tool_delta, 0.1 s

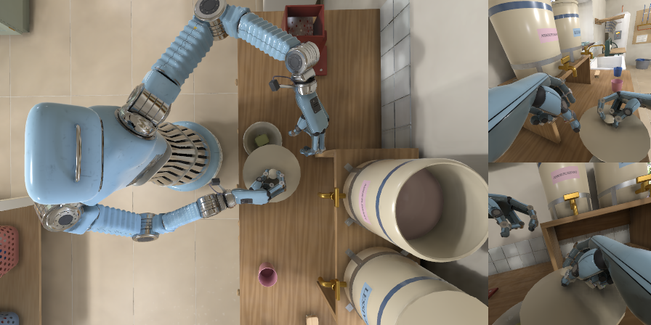R 75 935 -38, 34 57 75, 94 -20 -27, 20, tips 16 73 127, 26 111 128, 7 109 128, -10 63 59, -22 62 51. L 150 815 71, -37 86 -34, -61 6 79, 48, tips 16 -57 128, 25 -121 128, 7 -121 127, -9 -63 71, -21 -61 63. Camera 1072, -2 100 0, 100 2 0

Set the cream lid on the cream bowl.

R530474534507504494484t501507498i499492499m500493498r500502499l501500500 L500500500500500500499t500500500i500499500m500500500r499500500l500500499
